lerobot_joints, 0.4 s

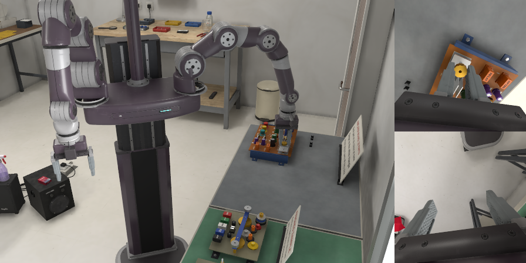R joints 16 15 32 121 0 12 -16, 320 -259 245, 0 0 -100, 0 100 0, 94. L joints 87 55 29 76 0 19 73, 86 606 93, 0 0 -100, -34 -94 0, 23. Torso joints 917. Base. Camera 1402 -136 938, -85 22 -47, 26 97 -1
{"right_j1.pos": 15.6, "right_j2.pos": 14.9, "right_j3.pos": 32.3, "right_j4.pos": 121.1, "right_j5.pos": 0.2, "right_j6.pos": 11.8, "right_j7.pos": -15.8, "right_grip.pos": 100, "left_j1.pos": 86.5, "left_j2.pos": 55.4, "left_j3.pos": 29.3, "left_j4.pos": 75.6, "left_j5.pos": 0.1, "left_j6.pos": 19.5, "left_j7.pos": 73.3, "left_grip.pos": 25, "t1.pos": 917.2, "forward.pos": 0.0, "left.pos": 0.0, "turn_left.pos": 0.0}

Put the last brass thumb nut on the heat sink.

{"right_j1.pos": 15.6, "right_j2.pos": 14.9, "right_j3.pos": 32.3, "right_j4.pos": 121.1, "right_j5.pos": 0.2, "right_j6.pos": 11.8, "right_j7.pos": -15.7, "right_grip.pos": 100, "left_j1.pos": 86.5, "left_j2.pos": 56.2, "left_j3.pos": 29.0, "left_j4.pos": 74.9, "left_j5.pos": 0.4, "left_j6.pos": 19.8, "left_j7.pos": 73.3, "left_grip.pos": 1, "t1.pos": 917.2, "forward.pos": 0.0, "left.pos": -0.1, "turn_left.pos": 0.0}
